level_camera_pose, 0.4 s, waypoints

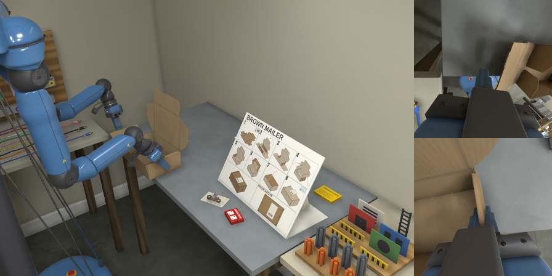R -233 966 1510, 43 85 32, 59 1 -81, 14. L -482 956 1832, 25 94 -25, 55 -34 -76, 0. Base. Camera 1803, -3 49 87, 100 6 0
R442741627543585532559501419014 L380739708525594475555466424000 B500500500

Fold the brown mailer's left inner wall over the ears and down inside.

R442742628543585532559500419008 L384734702525594476555466424015
